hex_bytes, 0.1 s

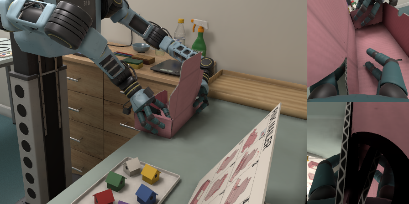R 53 470 923, 68 65 -35, 46 0 89, 42, tips 19 -26 131, 19 32 131, -19 27 131, -19 -27 131. L 167 477 1093, -35 48 -80, -83 24 51, 37, tips 19 27 131, 19 -26 131, -19 -27 131, -19 27 131. Base. Camera 1313, 2 39 92, 100 -5 0

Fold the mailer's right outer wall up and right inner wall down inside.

800800800800800800A548008168008008008008007EA800800819800800800800800800800CC4800800800800800800800800800800800800800800800
